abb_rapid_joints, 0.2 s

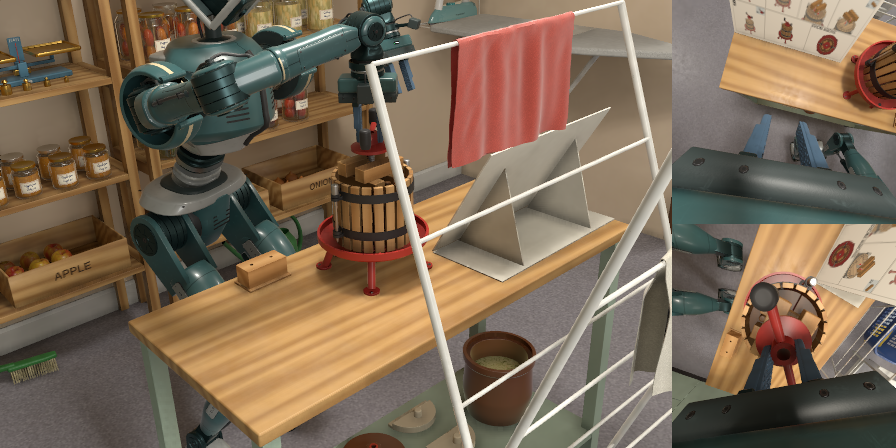R joints 109 22 -88 85 -73 100 -49, 473 -68 295, 1 1 -100, 92 40 1, 30. L joints 113 89 -81 135 -80 91 32, 345 316 284, 40 -11 -91, -27 -96 0, 36. Torso joints 319. Base. Camera 1204 -1293 768, -51 75 -42, 84 54 -5
T_ROB_R: MoveAbsJ [108.9,22.1,-87.5,84.7,-73.2,100.2,-48.8], vmax, fine, tool0;
T_ROB_R: g_MoveTo 30.3;
T_ROB_L: MoveAbsJ [112.7,89.5,-81.2,135.0,-80.1,90.8,31.9], vmax, fine, tool0;
T_ROB_L: g_MoveTo 36.0;
Set_torso [319.4];
Set_base [0.0,0.0,0.0];

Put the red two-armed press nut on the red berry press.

T_ROB_R: MoveAbsJ [108.6,22.4,-87.6,85.3,-73.5,99.9,-48.5], vmax, fine, tool0;
T_ROB_R: g_MoveTo 0.0;
T_ROB_L: MoveAbsJ [112.7,89.5,-81.2,135.1,-80.1,90.8,31.9], vmax, fine, tool0;
